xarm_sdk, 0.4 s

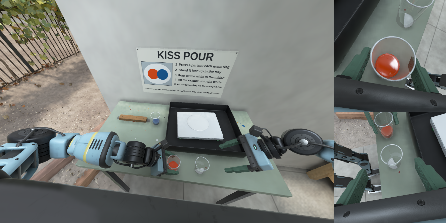R 336 -195 156, 1 72 -70, 100 0 1, 82. L 334 0 46, 16 -70 -70, -97 -23 1, 67. Base. Head 6 44. Camera 128 9 580, 72 7 -69, 10 -99 0
right.set_servo_cartesian([336.1, -195.2, 156.3, 179.3, -45.9, 90.5])
right.set_gripper_position(633)
left.set_servo_cartesian([334.2, -0.5, 46.4, 179.2, -45.8, -75.9])
left.set_gripper_position(520)
base.move(0.0, 0.0, 0.0)
head.move(6.0, 44.0)

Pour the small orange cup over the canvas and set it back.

right.set_servo_cartesian([336.3, -195.1, 156.1, 179.3, -45.9, 90.5])
left.set_gripper_position(474)
base.move(-0.1, 0.1, 0.0)
head.move(6.1, 44.1)
